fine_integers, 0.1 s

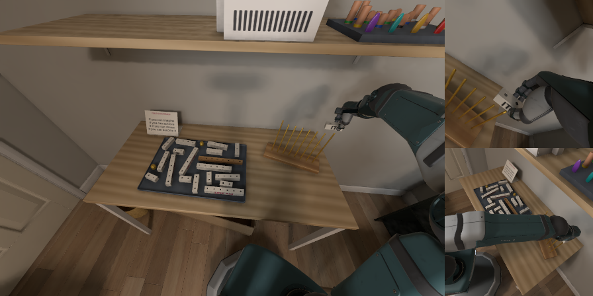R 665 103 1046, 15 -4 -99, 97 23 13, 20, tips 15 30 124, 24 65 125, 7 64 125. Base. Head 35 49. Camera 4 218 1437, 54 38 -75, 58 -81 0
66486,10289,104581,18706,23479,904,1997,1539,2951,12394,2359,6454,12528,674,6441,12473,0,0,0,6190,8485

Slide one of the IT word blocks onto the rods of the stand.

66625,10212,103881,18557,23484,991,550,1609,3907,12143,2298,6057,12403,649,5997,12313,0,0,0,6192,8485
